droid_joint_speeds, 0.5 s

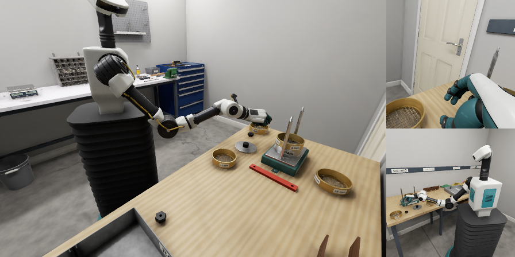R joints 37 7 77 0 -43 37, 719 -286 102, 57 24 -78, 77 -49 41, 27, tips 15 26 125, 24 67 126, 6 68 125, -10 40 66, -21 39 60. Torso joints 311. Base. Camera 140 -975 484, 25 86 -45, 96 -28 0

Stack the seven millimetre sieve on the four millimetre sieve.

[0.05, -0.10, -0.17, 0.79, 0.13, -0.74, 0.72, 0.000, 0.000, 0.000, 0.000, 0.000, 0.000, 0.000, 0.000, 0.000, 0.000, 0.000, 0.000, 0.000, 0.000, 0.000, 0.000, 0.000, 0.000, 0.000]
